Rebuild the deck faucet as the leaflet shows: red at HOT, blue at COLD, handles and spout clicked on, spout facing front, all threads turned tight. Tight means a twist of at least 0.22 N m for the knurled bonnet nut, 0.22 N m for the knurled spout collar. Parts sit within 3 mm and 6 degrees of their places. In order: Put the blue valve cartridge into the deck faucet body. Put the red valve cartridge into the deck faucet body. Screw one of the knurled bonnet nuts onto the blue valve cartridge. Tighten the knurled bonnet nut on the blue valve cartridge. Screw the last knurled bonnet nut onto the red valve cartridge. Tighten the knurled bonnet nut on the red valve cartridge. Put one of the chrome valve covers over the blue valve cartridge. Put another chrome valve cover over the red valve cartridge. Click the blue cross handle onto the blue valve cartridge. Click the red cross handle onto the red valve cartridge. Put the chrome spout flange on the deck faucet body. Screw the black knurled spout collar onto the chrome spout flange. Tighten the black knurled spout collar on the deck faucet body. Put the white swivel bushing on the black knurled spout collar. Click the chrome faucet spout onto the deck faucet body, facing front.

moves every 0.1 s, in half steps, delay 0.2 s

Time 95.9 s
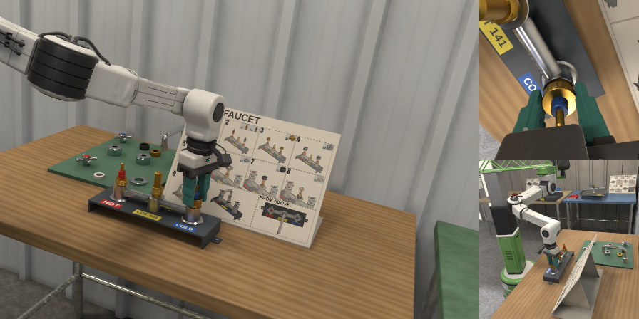C521 R491630510500600501569499573036e431547452

R500500498500604500500
R500500500500606500500
R500500500500606500500e498512500
R500500498500606500500
R500500498500606502500
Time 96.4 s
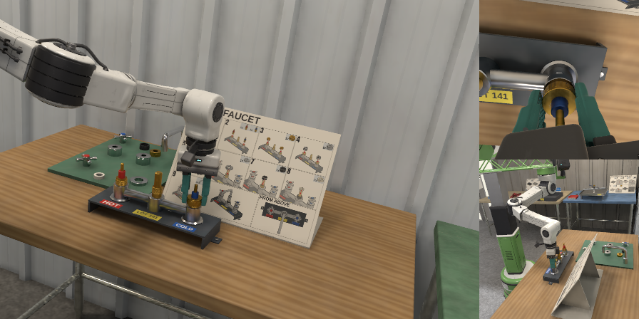C521 R491630510501600500599499486036e431550452

R500500498500606502500e498514502
R500500498500604500500
R500500498500604500500
R500500498500606500500e496516499
R500500498500606500500
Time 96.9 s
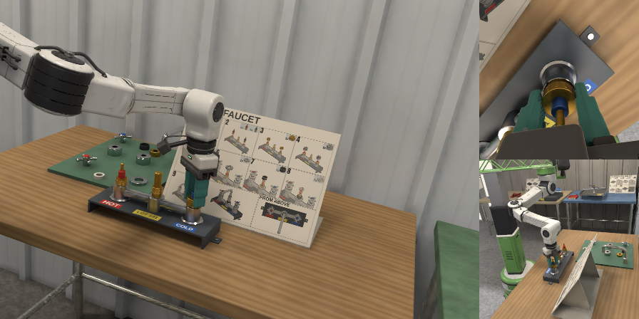C521 R491630510500600500545499411036e430553452

R500500498500606500500
R500500498500606500500e496518501
R500500498500606500500
R500500498500602500500
R500500498500586500500e496516501
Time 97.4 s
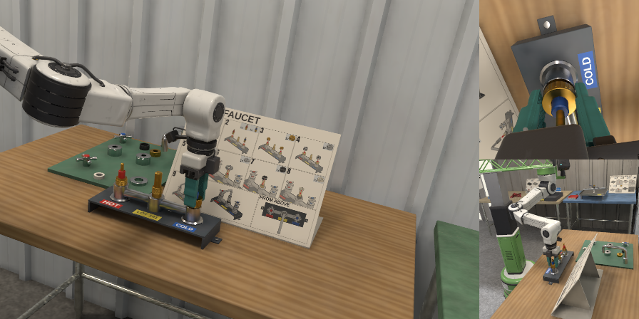C521 R491630510500600499452499412036e429558452

R500500498500568500500
R500500498500552500500
R500500498500542500500
R498500500500538500500
R498500502500532500500e500502500
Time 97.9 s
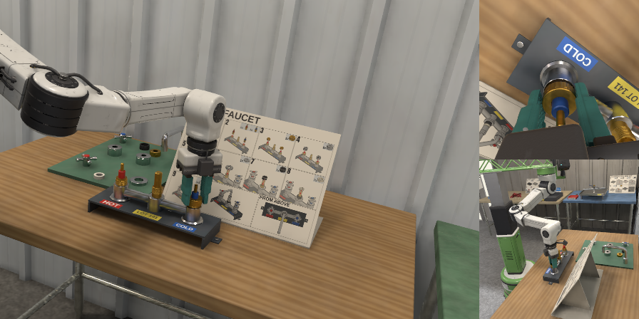C521 R491630510499600500409499458036e428563452

R500500502500522500500
R500500500500514500500
R500500498500512500500
R500500498500510500500
R500500498500510500500
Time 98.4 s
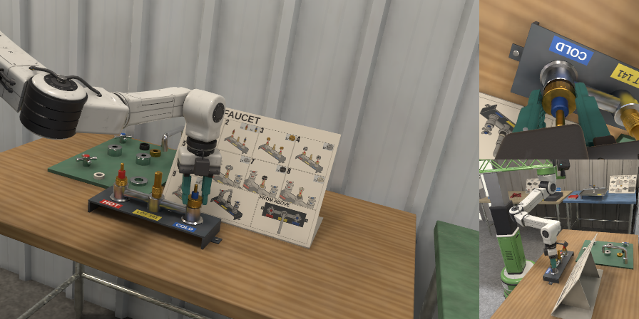C521 R491630510500600500403500477036e427564452

R500500500500510500500
hold
hold
hold
hold
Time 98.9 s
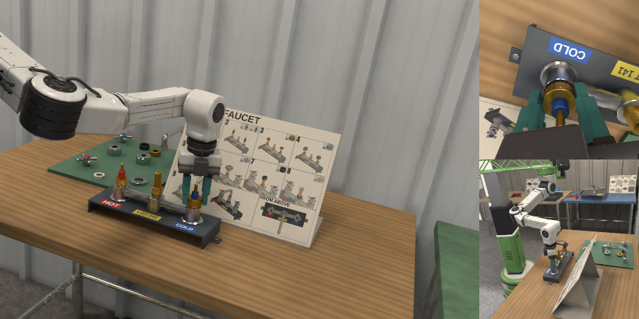C521 R491630510500600500401500483036e427564452

hold
R500500502
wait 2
R500500502500514500500
R500500502500524500500
R500500500500528500500
R500500500500526500500
R500500500500518500500
hold
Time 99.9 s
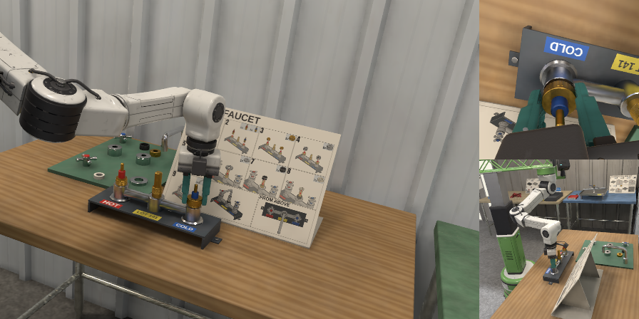C521 R491630510500600500400500495036e427566453

hold
R500500500500504500512
hold
hold
hold
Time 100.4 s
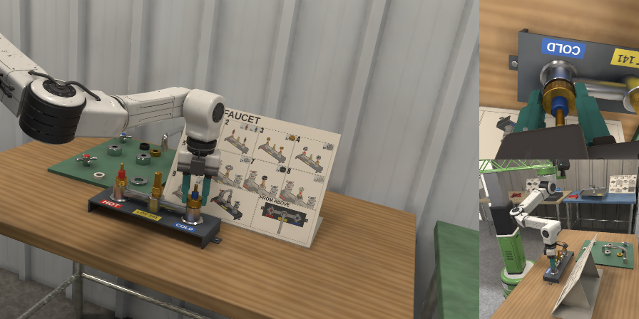C521 R491630510500600500400500502036e427566453

R498496500
R498476500e503480495
R498450502
R492422510500498500500
R478408528500494500500
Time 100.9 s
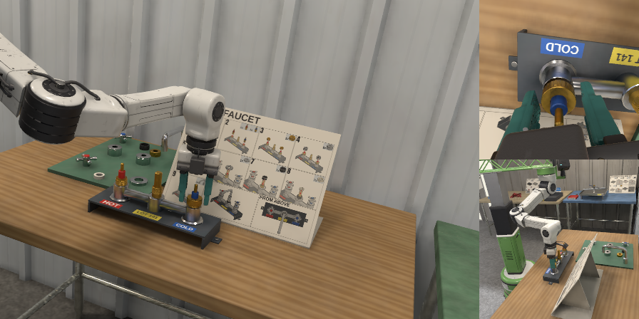C521 R491629510500600500400500504048e427565452

R458412552500476500500e514454501
R441428573500452502500
R434446588500430502500
R432460598500416502500
R435474602500408500500e533478548
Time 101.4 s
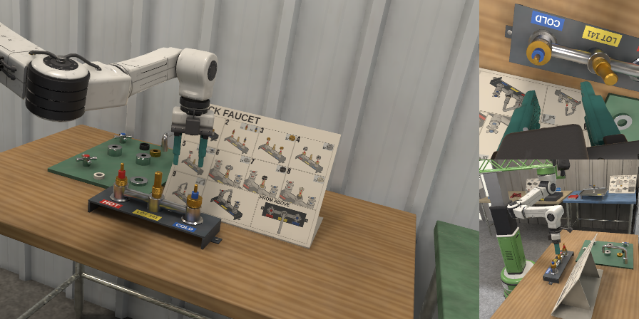C521 R483608520500600500401500486048e430555452

R439484601500406500500e535478557
R445492603500406502500e535484565
R449498603500404502500e533492573
R455502603500404500500e530492576
R459506604502404500500
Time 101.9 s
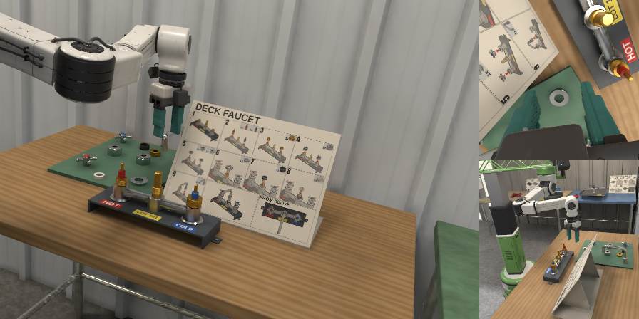C521 R466601546500600499443499418048e438549465

R465512605502404500500
R469516606500404500500
R472520609500404500500e515498600
R476524611500404500500e510496606
R479530614500404500500e502500611
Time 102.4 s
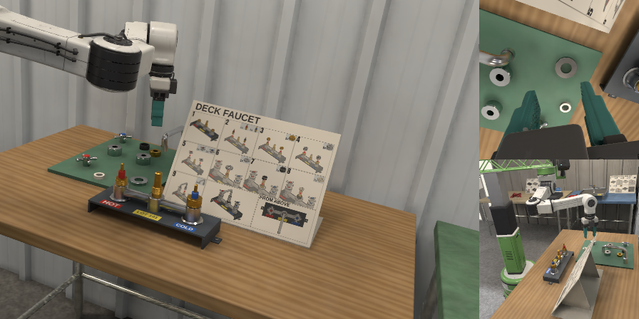C521 R455604574500600499528499404048e445549489

R483538617502406500500e494508611
R489546616502412500500e485514614
R494554613500422500500e476518611
R498568604500440498500e469526606
R501578588502460498500e465532595
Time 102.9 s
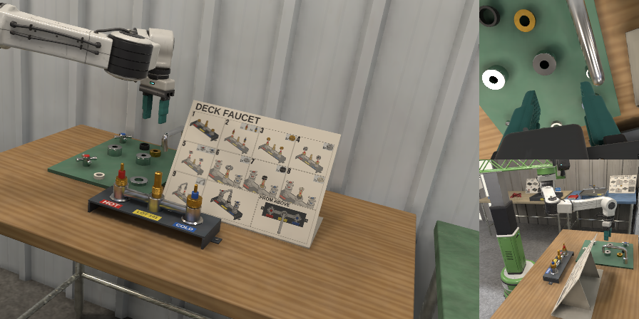C521 R450613604500600499591500458048e444550518

R502584556502480498500
R504578528
R502564509
R502544502
R502522498500500500500
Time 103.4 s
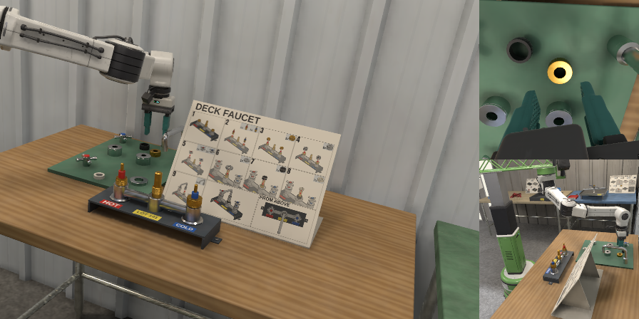C521 R449632623500600499599500490048e436559540

hold
hold
hold
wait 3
R500498498
hold
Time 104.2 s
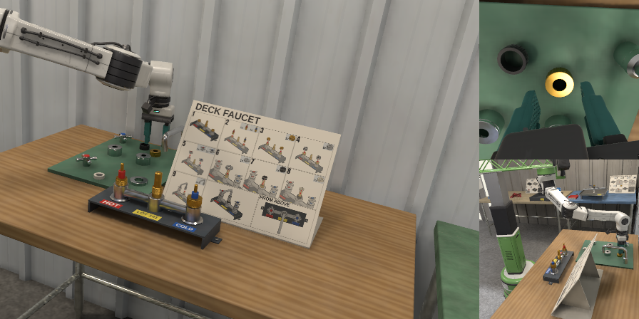C521 R450638624500600500599500490048e435562541

hold
hold
R500514502
R500530502
R500538502
R502534500
